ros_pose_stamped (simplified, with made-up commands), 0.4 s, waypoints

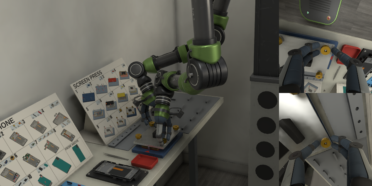R 392 -5 864, 0 0 -100, 93 -37 0, 30, tips 0 -24 146, 12 23 147, -12 23 146. L 277 118 864, 1 0 -100, -13 99 0, 30, tips 0 24 145, 12 -23 147, -12 -23 146. Base. Camera -354 1346 1599, 47 -80 -36, -87 -48 -8
right_pose: {position: {x: 0.3916, y: -0.0052, z: 0.8638}, orientation: {x: -0.827, y: -0.562, z: -0.001, w: 0.001}}
right_gripper: {position: 0.0297}
right_thumb: {thumb_x: 0.0000, thumb_y: -0.0239, thumb_z: 0.1458}
right_index: {index_x: 0.0115, index_y: 0.0227, index_z: 0.1467}
right_middle: {middle_x: -0.0115, middle_y: 0.0230, middle_z: 0.1465}
left_pose: {position: {x: 0.2768, y: 0.1179, z: 0.8641}, orientation: {x: -0.064, y: 0.998, z: 0.002, w: 0.004}}
left_gripper: {position: 0.0298}
left_thumb: {thumb_x: 0.0000, thumb_y: 0.0241, thumb_z: 0.1454}
left_index: {index_x: 0.0115, index_y: -0.0230, index_z: 0.1465}
left_middle: {middle_x: -0.0115, middle_y: -0.0226, middle_z: 0.1464}
base: {forward: 0.0000, left: 0.0000, turn_left: 0.000}

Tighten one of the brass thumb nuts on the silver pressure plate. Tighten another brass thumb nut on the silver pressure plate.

right_pose: {position: {x: 0.3927, y: -0.0050, z: 0.8631}, orientation: {x: -0.837, y: -0.547, z: 0.001, w: 0.001}}
right_gripper: {position: 0.0189}
right_thumb: {thumb_x: 0.0000, thumb_y: -0.0179, thumb_z: 0.1458}
right_index: {index_x: 0.0115, index_y: 0.0177, index_z: 0.1467}
right_middle: {middle_x: -0.0115, middle_y: 0.0180, middle_z: 0.1465}
left_pose: {position: {x: 0.2760, y: 0.1179, z: 0.8641}, orientation: {x: -0.046, y: 0.999, z: 0.002, w: 0.002}}
left_gripper: {position: 0.0200}
left_thumb: {thumb_x: 0.0000, thumb_y: 0.0191, thumb_z: 0.1454}
left_index: {index_x: 0.0115, index_y: -0.0180, index_z: 0.1465}
left_middle: {middle_x: -0.0115, middle_y: -0.0176, middle_z: 0.1464}
base: {forward: 0.0007, left: -0.0003, turn_left: 0.000}
